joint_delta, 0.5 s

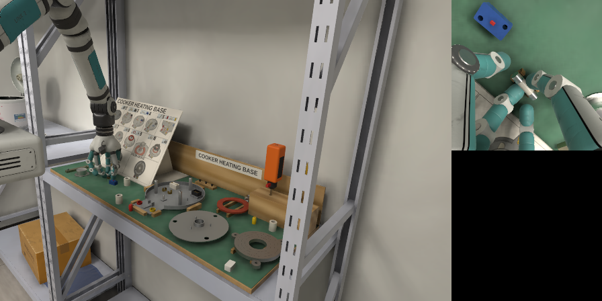R joints -32 48 101 0 30 -58, 511 277 31, 0 0 -100, 1 100 0, 60, tips 0 -41 147, 11 -3 149, 24 33 147, -19 26 146, -11 -3 149. Torso joints 839. Base. Camera -56 -703 451, 77 58 -28, 62 -78 6

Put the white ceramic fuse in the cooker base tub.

R568428566502507430501t500500500i490499495m500500500r500500500l509502495 B500500500
